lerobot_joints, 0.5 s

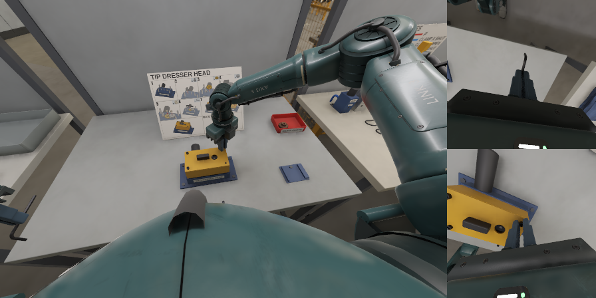R joints 103 18 -123 90 -76 62 28, 477 -75 962, 0 0 -100, 59 -81 0, 9. L joints 90 103 -89 129 -89 91 -154, 276 422 1048, 0 0 -100, -1 100 0, 4. Torso joints 474. Base. Head -10 50. Camera 105 -13 1398, 63 -11 -77, -17 -99 0
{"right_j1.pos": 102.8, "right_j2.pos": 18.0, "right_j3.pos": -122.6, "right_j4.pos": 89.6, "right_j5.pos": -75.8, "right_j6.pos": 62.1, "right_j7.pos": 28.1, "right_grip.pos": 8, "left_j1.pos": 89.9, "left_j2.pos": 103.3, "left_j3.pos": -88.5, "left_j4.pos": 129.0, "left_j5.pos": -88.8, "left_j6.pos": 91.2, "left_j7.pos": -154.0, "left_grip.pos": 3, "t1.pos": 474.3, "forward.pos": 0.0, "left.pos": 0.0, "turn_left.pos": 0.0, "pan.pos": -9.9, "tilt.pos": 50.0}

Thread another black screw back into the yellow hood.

{"right_j1.pos": 105.2, "right_j2.pos": 16.2, "right_j3.pos": -126.6, "right_j4.pos": 89.3, "right_j5.pos": -72.5, "right_j6.pos": 58.9, "right_j7.pos": 91.9, "right_grip.pos": 0, "left_j1.pos": 89.9, "left_j2.pos": 103.1, "left_j3.pos": -88.5, "left_j4.pos": 128.9, "left_j5.pos": -88.8, "left_j6.pos": 91.2, "left_j7.pos": -153.9, "left_grip.pos": 0, "t1.pos": 474.3, "forward.pos": 0.1, "left.pos": 0.1, "turn_left.pos": 0.0, "pan.pos": -10.0, "tilt.pos": 50.0}
